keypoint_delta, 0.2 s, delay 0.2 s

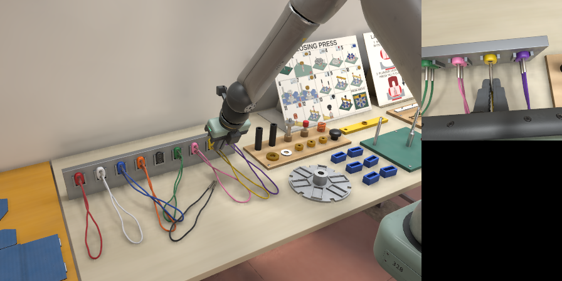R 21 525 899, -24 86 44, 89 0 46, 4. Camera 606, 0 49 87, 100 0 0

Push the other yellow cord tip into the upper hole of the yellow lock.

R495500511503500503495500499
